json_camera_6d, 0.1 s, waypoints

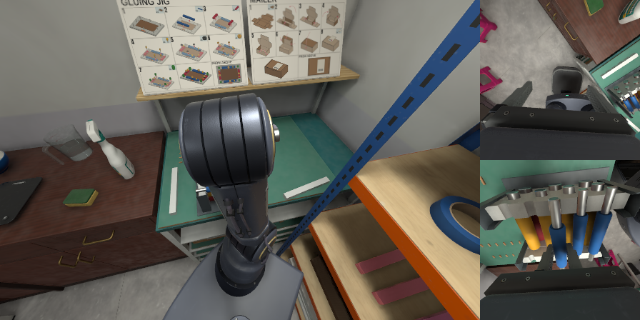R -87 13 621, -33 67 66, 22 73 -64, 25. L -490 119 223, 0 66 75, 53 -64 56, 110. Base. Head -58 49. Camera 638, 0 -66 -75
{"right": {"position": [-0.087, 0.013, 0.621], "rotation": [0.917, 0.071, 0.392, 0.218, 0.735, -0.643], "gripper": 0.025}, "left": {"position": [-0.490, 0.119, 0.223], "rotation": [-0.847, -0.400, 0.350, 0.531, -0.638, 0.557], "gripper": 0.110}, "base": [0.000, 0.000, 0.000], "head": [-1.011, 0.854]}

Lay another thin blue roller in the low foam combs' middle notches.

{"right": {"position": [-0.087, 0.023, 0.632], "rotation": [0.917, 0.072, 0.391, 0.217, 0.733, -0.645], "gripper": 0.014}, "left": {"position": [-0.490, 0.119, 0.223], "rotation": [-0.847, -0.401, 0.349, 0.531, -0.639, 0.557], "gripper": 0.110}, "base": [0.000, 0.000, 0.000], "head": [-1.008, 0.852]}
